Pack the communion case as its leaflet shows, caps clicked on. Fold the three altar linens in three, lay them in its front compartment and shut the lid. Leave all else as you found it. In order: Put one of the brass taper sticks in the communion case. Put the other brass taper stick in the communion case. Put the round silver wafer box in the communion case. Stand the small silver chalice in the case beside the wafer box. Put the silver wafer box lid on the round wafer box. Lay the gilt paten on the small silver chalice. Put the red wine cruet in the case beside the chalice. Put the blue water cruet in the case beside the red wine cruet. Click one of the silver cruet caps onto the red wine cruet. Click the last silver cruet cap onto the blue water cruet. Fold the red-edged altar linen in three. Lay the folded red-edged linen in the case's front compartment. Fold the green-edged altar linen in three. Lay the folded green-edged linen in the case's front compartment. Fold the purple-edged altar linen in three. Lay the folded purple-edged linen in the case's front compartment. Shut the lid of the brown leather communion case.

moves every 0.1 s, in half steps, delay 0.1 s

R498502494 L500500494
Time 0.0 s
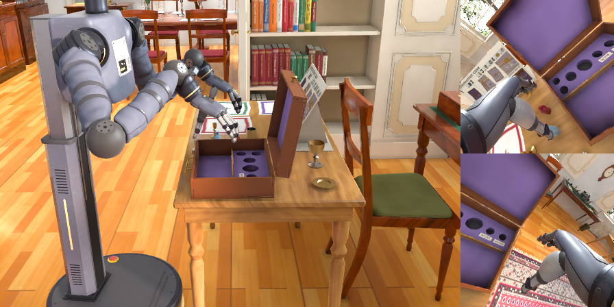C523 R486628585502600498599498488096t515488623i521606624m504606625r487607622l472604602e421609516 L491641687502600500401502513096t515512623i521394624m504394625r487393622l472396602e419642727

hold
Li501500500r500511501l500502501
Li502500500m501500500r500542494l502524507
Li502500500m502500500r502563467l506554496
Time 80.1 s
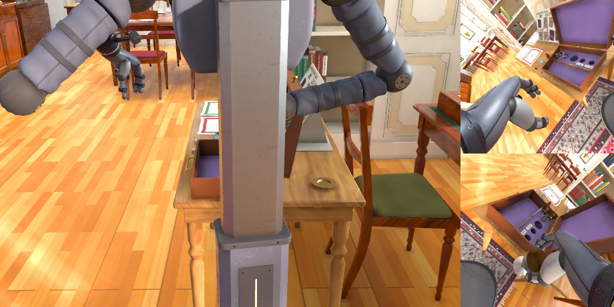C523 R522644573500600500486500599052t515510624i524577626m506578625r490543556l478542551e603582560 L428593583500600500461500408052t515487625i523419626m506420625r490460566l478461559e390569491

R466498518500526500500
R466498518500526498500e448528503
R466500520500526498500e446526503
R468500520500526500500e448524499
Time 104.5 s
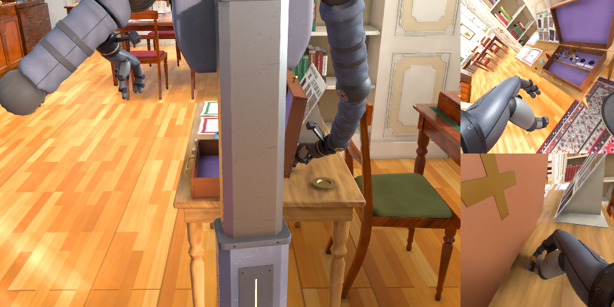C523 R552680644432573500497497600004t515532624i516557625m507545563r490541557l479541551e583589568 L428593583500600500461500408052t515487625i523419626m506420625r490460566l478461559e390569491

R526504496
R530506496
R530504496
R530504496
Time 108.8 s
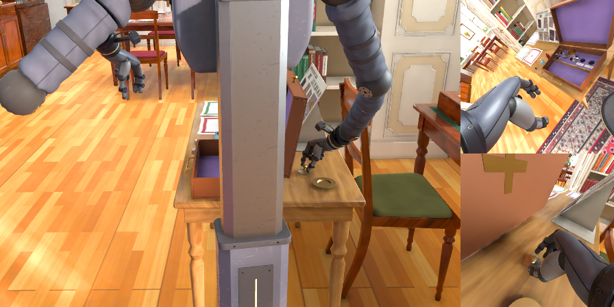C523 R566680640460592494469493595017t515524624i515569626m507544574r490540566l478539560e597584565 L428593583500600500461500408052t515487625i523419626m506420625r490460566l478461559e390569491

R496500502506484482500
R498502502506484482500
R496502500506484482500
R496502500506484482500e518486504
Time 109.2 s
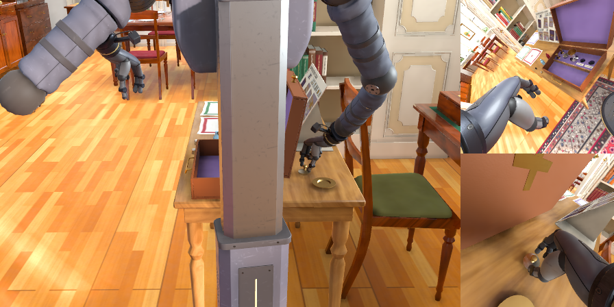C523 R565679640475597494456494590017t515524624i515569626m507544574r490540566l478539560e600582566 L428593583500600500461500408052t515487625i523419626m506420625r490460566l478461559e390569491

R498502500506486482500
R496502500508486482500
R498502500506486482500
R496504500504486484500
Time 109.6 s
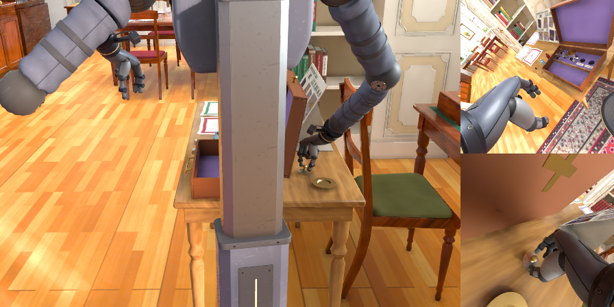C523 R565679640489599497446497584017t515524624i515569626m507544574r490540566l478539560e603579569 L428593583500600500461500408052t515487625i523419626m506420625r490460566l478461559e390569491

R498504502504488488500
R500502500504492490500
R500502500502494492500
R500504500502496496500
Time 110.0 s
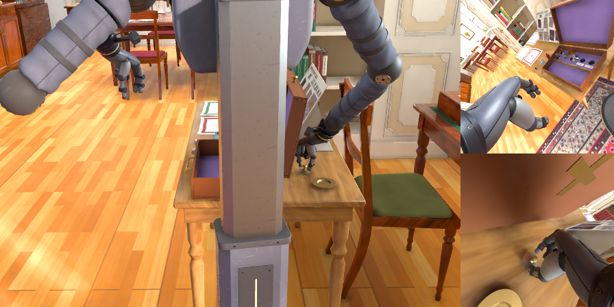C523 R565679640499600499439500580017t515524624i515569626m507544574r490540566l478539560e604576572 L428593583500600500461500408052t515487625i523419626m506420625r490460566l478461559e390569491

hold
hold
R502504502
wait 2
Rt500505500i500494500
hold
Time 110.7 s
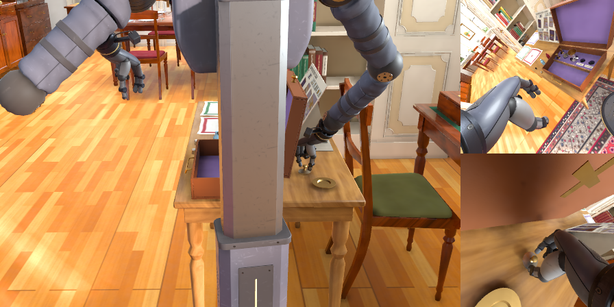C523 R565679640500600500439500579017t515525624i515569626m507544574r490540566l478539560e604576572 L428593583500600500461500408052t515487625i523419626m506420625r490460566l478461559e390569491

Rt500505500i501493500
Rt500505500i501493500
Rt500504500i501493500
Rt500504500i501493500
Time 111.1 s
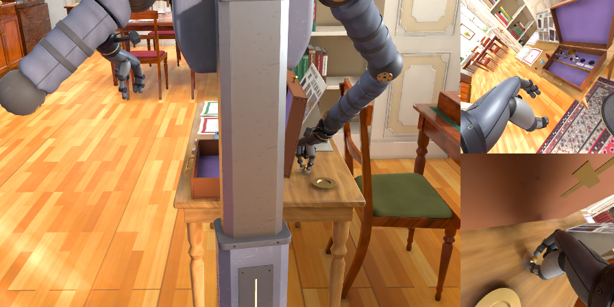C523 R564679640500600500439500579006t515531625i516560626m507544574r490540566l478539560e604576572 L428593583500600500461500408052t515487625i523419626m506420625r490460566l478461559e390569491

Rt500503499i500495498
Rt501509497i502490496m500500499r500500498l501501498
Rt501515495i502486494m500500497r500500497
Rt502517494i503485494l501501497
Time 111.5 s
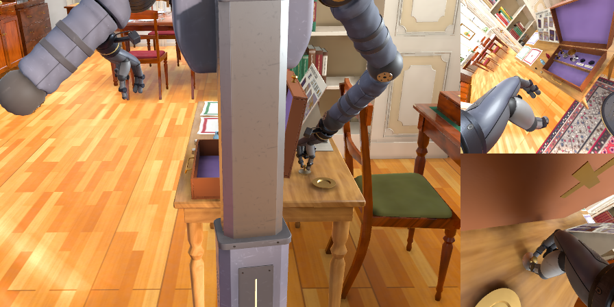C523 R565679640500600500439500579004t515532624i516557626m507544573r490540565l479539559e604576572 L428593583500600500461500408052t515487625i523419626m506420625r490460566l478461559e390569491

Ri502484494m500500497r500500497
Rm500500497r500500497l500500498
Ri503484494m500500497r500500497l500500498
Rt501515495m500500497r500500497l500500498
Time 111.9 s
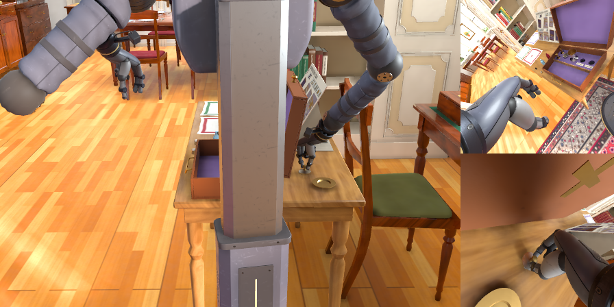C523 R565679640500600500439500579003t515533624i516558626m507544569r490540561l479540556e604576572 L428593583500600500461500408052t515487625i523419626m506420625r490460566l478461559e390569491

hold
Rm500500497r500501497l500501498
hold
Rm500500497l500501498
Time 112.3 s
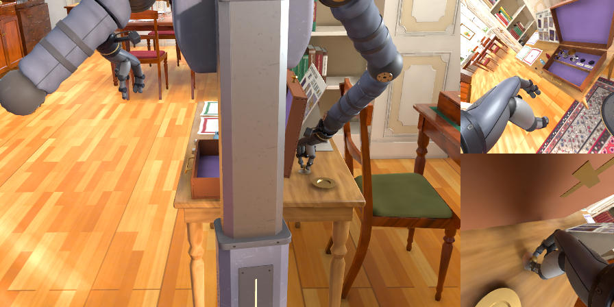C523 R564679640500600500439500579003t515533624i517558626m507544566r490541558l479541553e604576572 L428593583500600500461500408052t515487625i523419626m506420625r490460566l478461559e390569491

Rr499501498l500501498e506486514
Re506478524
Re506476526
Re504480522
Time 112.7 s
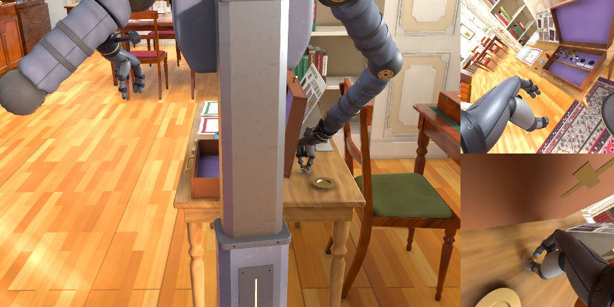C523 R565679640500600500439500579003t515533624i517558626m507544563r490542556l478542551e605573576 L428593583500600500461500408052t515487625i523419626m506420625r490460566l478461559e390569491

hold
Re504484518
hold
hold
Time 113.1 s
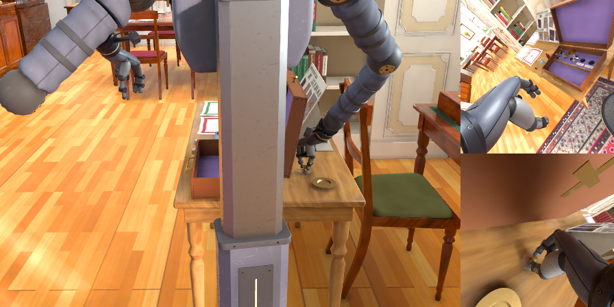C523 R564679640500600500439500579003t515533624i517558626m507544563r490542556l478542551e605571578 L428593583500600500461500408052t515487625i523419626m506420625r490460566l478461559e390569491

Rt503515496m500501499r500501500e502486514
hold
R502504502
hold
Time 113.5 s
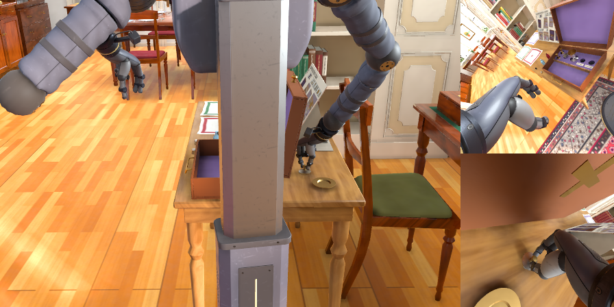C523 R565679640500600500439500579003t516533624i517557626m507545563r490542556l478542551e604570580 L428593583500600500461500408052t515487625i523419626m506420625r490460566l478461559e390569491

Re502486514
hold
R502502500
R502496498
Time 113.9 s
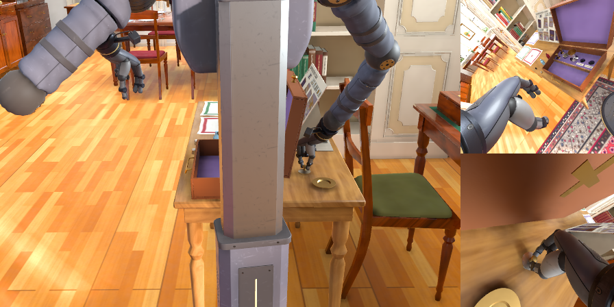C523 R565679640500600500439500579003t516533624i517558626m507545563r490543556l478542551e604569581 L428593583500600500461500408052t515487625i523419626m506420625r490460566l478461559e390569491

R506488498
R512474496
R516464490
R520454482
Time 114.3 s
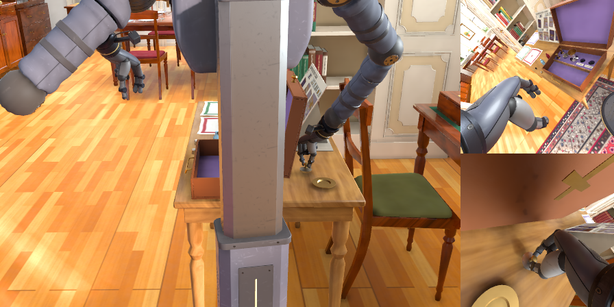C523 R566674639500600500439500579003t516533624i517558626m507545563r490543556l478542551e610563582 L428593583500600500461500408052t515487625i523419626m506420625r490460566l478461559e390569491

R522454468
R525464448
R525476430
R523484420
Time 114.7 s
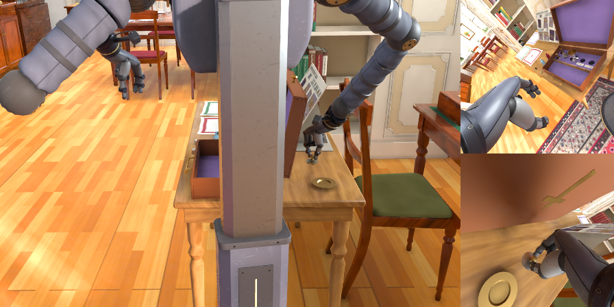C523 R571665630500600500439500579003t516533624i517558626m507545563r490543556l478542551e621554576 L428593583500600500461500408052t515487625i523419626m506420625r490460566l478461559e390569491

R523490418
R523492416
R521490414
R521490416
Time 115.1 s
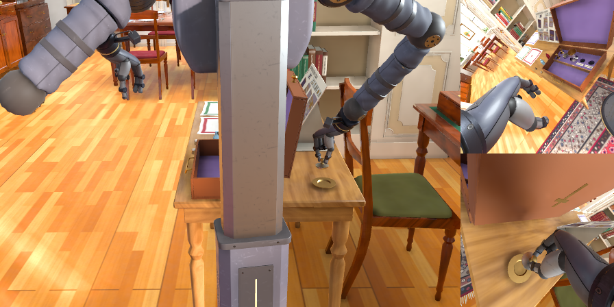C523 R576662612500600500439500579003t516533624i517558626m507545563r490543556l478542551e630551561 L428593583500600500461500408052t515487625i523419626m506420625r490460566l478461559e390569491

R519492416
R511492416500502500500e523472456
R499492414500504500500
R487492416500506500500
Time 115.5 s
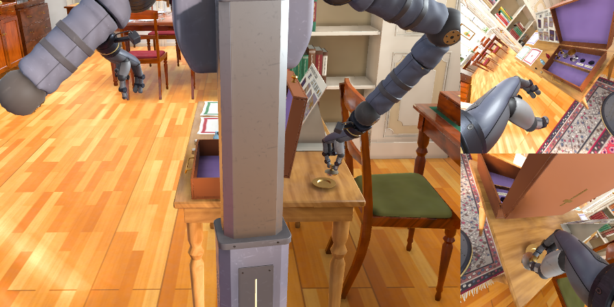C523 R579659593500600500439500580003t516533624i517558626m507545563r490543556l478542551e634547551 L428593583500600500461500408052t515487625i523419626m506420625r490460566l478461559e390569491

R477492416498508500500
R471490418498508500500
R467492424500510500500
R457492439500514500500
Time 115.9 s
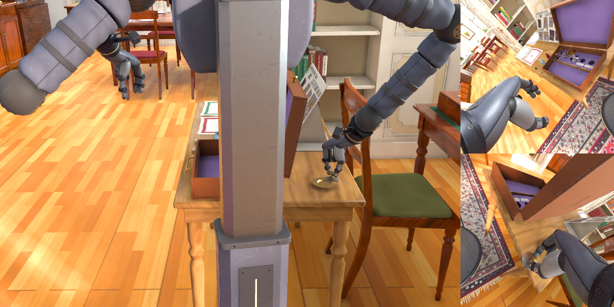C523 R574657575500600500444500583003t516533624i517558626m507545563r490543556l478542551e635547545 L428593583500600500461500408052t515487625i523419626m506420625r490460566l478461559e390569491

R443494453500518500500
R428494473500524500500
R420494489500528500500
R414494495500528500500
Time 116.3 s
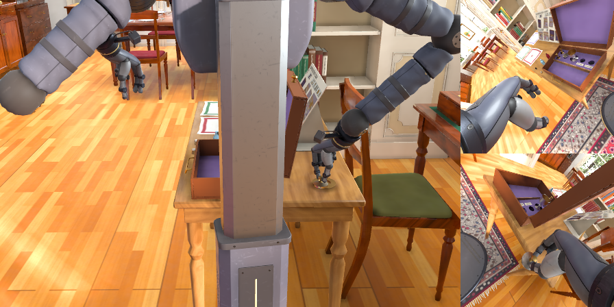C523 R560655567500600500458500591003t516533624i517558626m507545563r490543556l478542551e631557542 L428593583500600500461500408052t515487625i523419626m506420625r490460566l478461559e390569491

R412494497500528500500
R412494499500530500500
R412494503500530500500
R414494511500530500500e424576485
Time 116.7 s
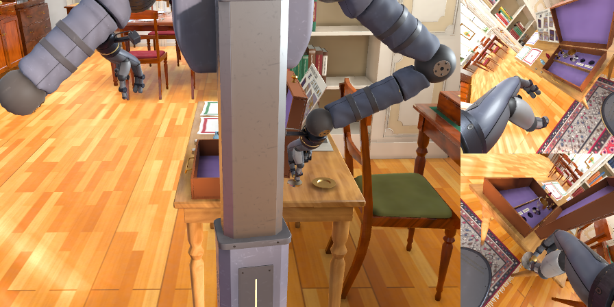C523 R541653566500600500480500598003t516533624i517558626m507545563r490543556l478542551e618575537 L428593583500600500461500408052t515487625i523419626m506420625r490460566l478461559e390569491

R418494519500530498500e420570491
R424494531500530500500e414564493
R428494539500530500500e412558497
R431494543500530500500e408552503
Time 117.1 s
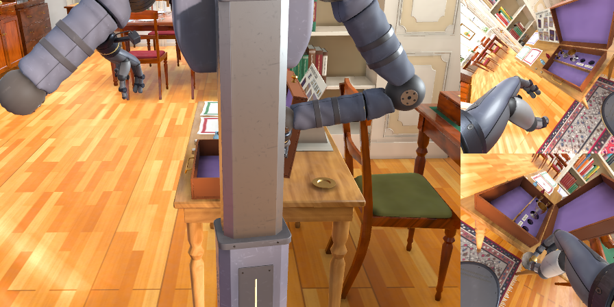C523 R523651572500600500503500600003t516533624i517558626m507545563r490543556l478542551e599589535 L428593583500600500461500408052t515487625i523419626m506420625r490460566l478461559e390569491

R435494547500530500500e406544507
R443496551500532500500e410534511
R453496555500532500500
R465498560500530500500
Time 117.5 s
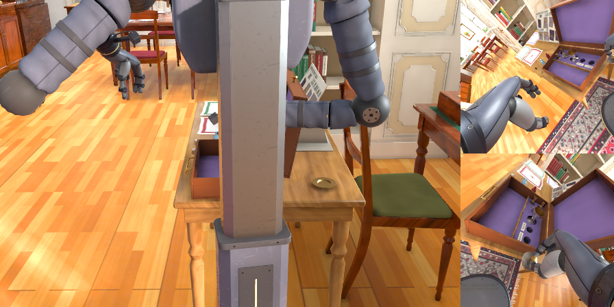C523 R510650582500600499527501596003t516533624i517558626m507545563r490543556l478542551e579597537 L428593583500600500461500408052t515487625i523419626m506420625r490460566l478461559e390569491

R475500564500530500500e434512531
R481500566500530500500e441506543
R481498568502530500500e441504541
R481500568502530500500e438500537
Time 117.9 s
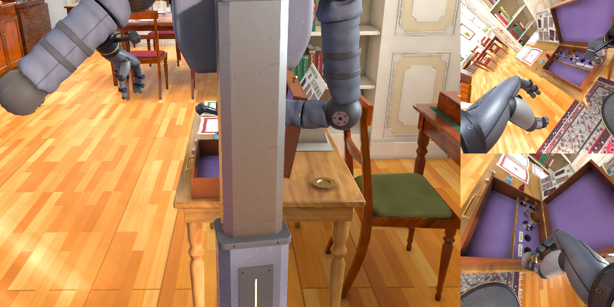C523 R504649597500600499548501588003t516533624i517558626m507545563r490543556l478542551e566599545 L428593583500600500461500408052t515487625i523419626m506420625r490460566l478461559e390569491

R483500566500530500500
R483498566500530500500
R485500568500530500500
R491500572500526500500e453484557
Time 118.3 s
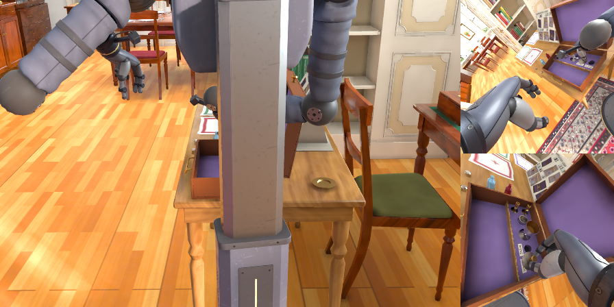C523 R500649611500600499567501574003t516533624i517558626m507545563r490543556l478542551e552598553 L428593583500600500461500408052t515487625i523419626m506420625r490460566l478461559e390569491

R499502576500520500500e477478576
R509504582500514500500e493472582
R515502574500508500500e495474562
R511500540502504500500e496486530
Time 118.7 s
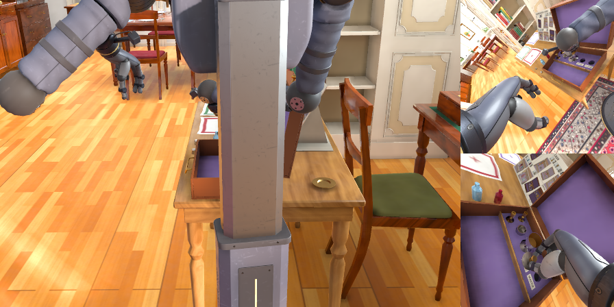C523 R501649629500600499577500564003t516533624i517558626m507545563r490543556l478542551e548592568 L428593583500600500461500408052t515487625i523419626m506420625r490460566l478461559e390569491

R502502508
R500502498
R500500498500500500500
R502502512
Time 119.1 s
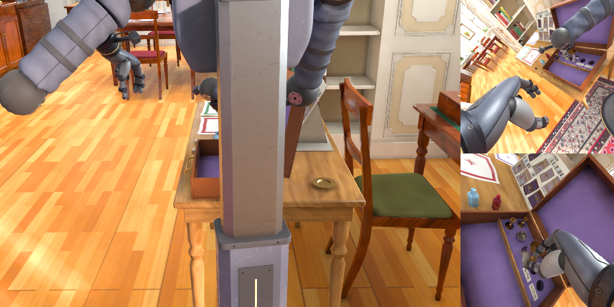C523 R502649631500600500578500563003t516533624i517558626m507545563r490543556l478542551e548592569 L428593583500600500461500408052t515487625i523419626m506420625r490460566l478461559e390569491

R511506546500502500500e496486532
R519506576500506500500e497470558
R525506584500506500500e493464560
R531510578500506500500e497464554
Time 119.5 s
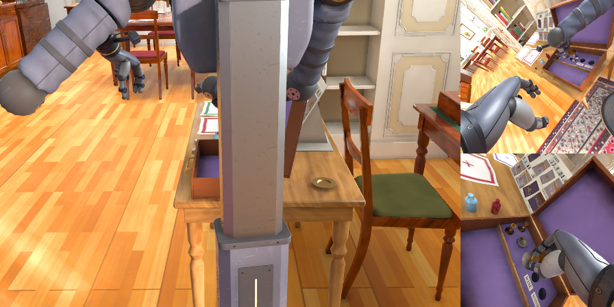C523 R505649643500600500579500561003t516533624i517558626m507545563r490543556l478542551e546586579 L428593583500600500461500408052t515487625i523419626m506420625r490460566l478461559e390569491

R543518559e513474542
R553528541e522488524
R548542523e516496508
R534550512e504500502
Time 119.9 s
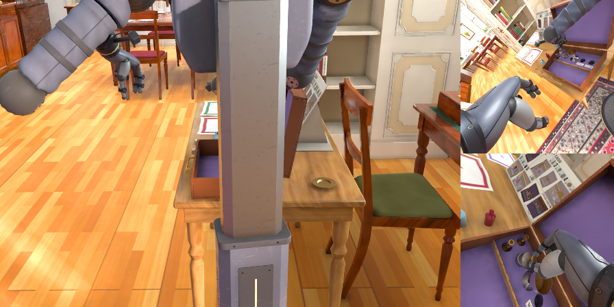C523 R514654655500600499581500559003t516533624i517558626m507545563r490543556l478542551e548583585 L428593583500600500461500408052t515487625i523419626m506420625r490460566l478461559e390569491

R516550506
R502542502
R496530500
R500520500t502516494i502485494
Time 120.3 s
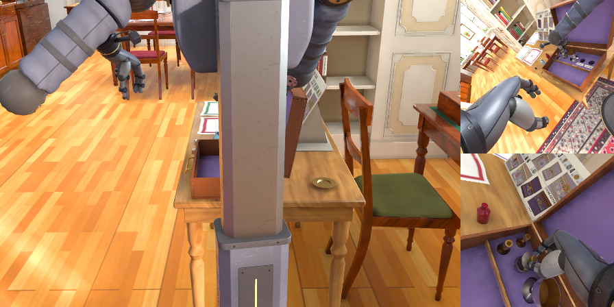C523 R518664656500600500581500559003t516533624i517558626m507545563r490543556l478542551e544582585 L428593583500600500461500408052t515487625i523419626m506420625r490460566l478461559e390569491

hold
R502504500
hold
hold
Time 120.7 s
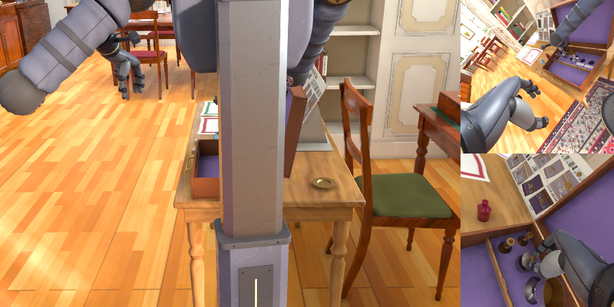C523 R518665655500600500581500559003t516533624i517558626m507545563r490543556l478542551e543582585 L428593583500600500461500408052t515487625i523419626m506420625r490460566l478461559e390569491

hold
hold
hold
R498502502
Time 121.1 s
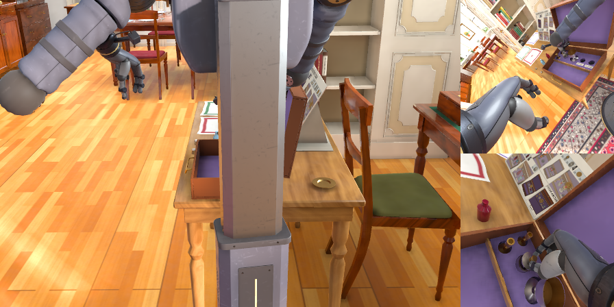C523 R517665655500600500581500559003t516533624i517558626m507545563r490543556l478542551e544582585 L427593583500600500461500408052t515487625i523419626m506420625r490460566l478461559e390569491

hold
Rt501515495i502484494
R500502500
hold
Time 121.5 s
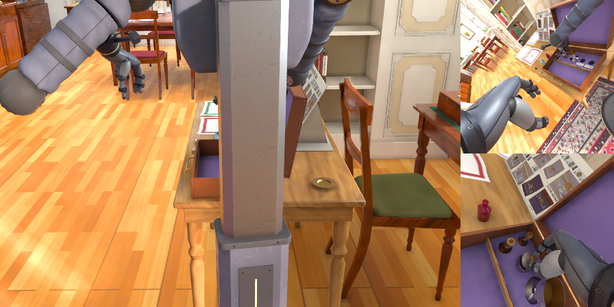C523 R517665656500600500581500559003t516533624i516558626m507545563r490543556l478542551e543581585 L428593583500600500461500408052t515487625i523419626m506420625r490460566l478461559e390569491

Re508498506
hold
R500504502500502500500
R498506500e504496508
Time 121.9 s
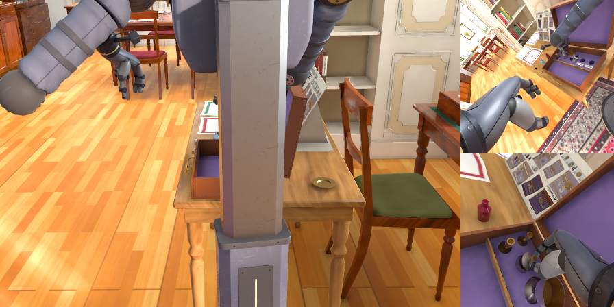C523 R517665655500600500581500559003t516533624i516558626m507545563r490543556l478542551e543581586 L428593583500600500461500408052t515487625i523419626m506420625r490460566l478461559e390569491

R496506500e506494510
R498508500e504496506
R498510498e500496504
R498512500e498494504
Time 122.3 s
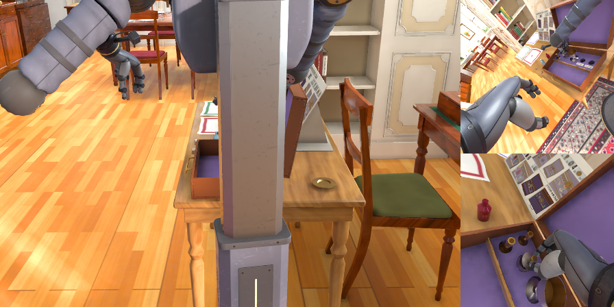C523 R517666655500600500581500559003t516533624i516558626m507545563r490543556l478542551e543580587 L428593583500600500461500408052t515487625i523419626m506420625r490460566l478461559e390569491

R498512502e496494506
R500512500e498494504
R498512500t500515495e496494504
R498512500e496494504
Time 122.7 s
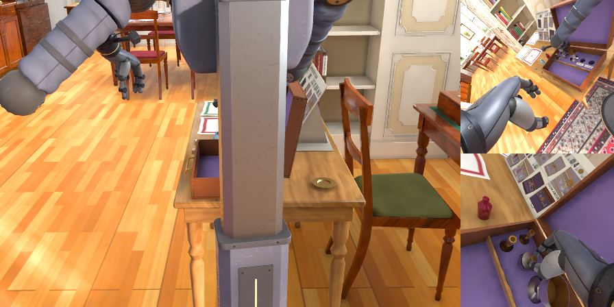C523 R517668655500600500581500559003t516533624i516558626m507545563r490543556l478542551e541578588 L428593583500600500461500408052t515487625i523419626m506420625r490460566l478461559e390569491

R500510502e496496504
R500510502e498496504
Re500496504
R500508502
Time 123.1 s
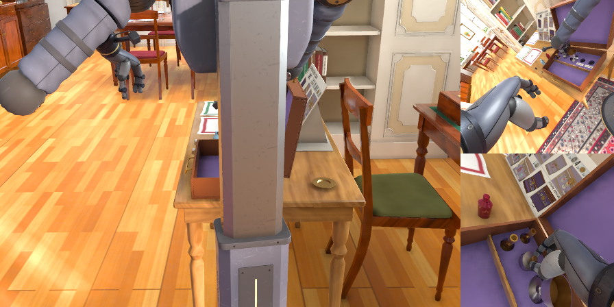C523 R517670655500600500581500559003t515533624i516558626m507545563r490543556l478542551e539577589 L428593583500600500461500408052t515487625i523419626m506420625r490460566l478461559e390569491

R500510502
hold
R500504502
hold
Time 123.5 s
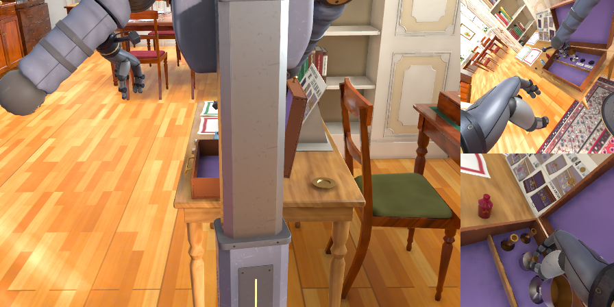C523 R517670655500600500581500559003t515533624i516558626m507545563r490543556l478542551e539577589 L428593583500600500461500408052t515487625i523419626m506420625r490460566l478461559e390569491

hold
hold
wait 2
R500506500t501511497i502487496
Rt500504499i501496499
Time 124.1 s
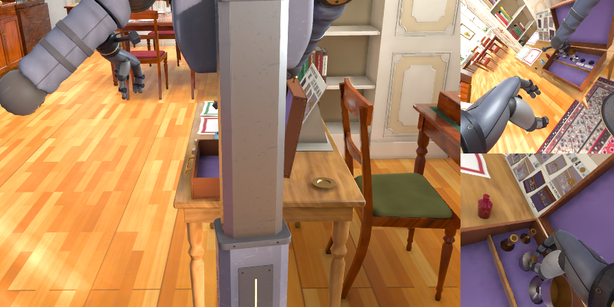C523 R517670655500600500581500559003t515533624i516558626m507545563r490543556l478542551e539577589 L428593583500600500461500408052t515487625i523419626m506420625r490460566l478461559e390569491

Rt500499500i500501500
Rt500498500i500502500
Rt500497500i499503500
Rt500496500i499504500
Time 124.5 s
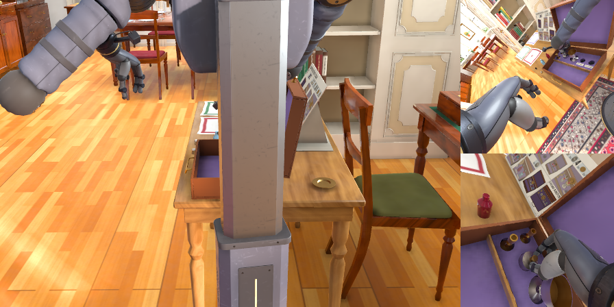C523 R517670655500600500581500559007t515531624i516560626m507545563r490543556l478542551e539577589 L428593583500600500461500408052t515487625i523419626m506420625r490460566l478461559e390569491

Rt500495500i499507499m500499505r500500503l501498502
Rt500497500m500499504r500499504l501497503
Rm499499507r500498507l500499504
Ri500501500r500499504l500499503
